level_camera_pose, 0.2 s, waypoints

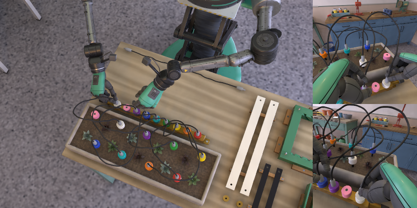R -269 1319 535, 46 85 -28, -39 -10 -92, 0, tips 16 40 125, 17 55 127, 7 44 67, -10 41 60, -22 40 54. L -169 1272 517, -53 82 22, 39 1 92, 5, tips 15 -32 124, 16 -62 125, 6 -43 75, -10 -40 66, -22 -39 60. Base. Camera 1413, -6 93 36, 100 7 0
R433830384546585472461490408000t500500500i500500500m500500500r500500500l500500500 L458818379447582522539501592005t500500500i500500500m500500500r500500500l500500500 B500500500

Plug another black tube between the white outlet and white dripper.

R433833384545585474462492408000t500510497i501488496l500500501 L457818379447582522539501592006i499500500m499500500
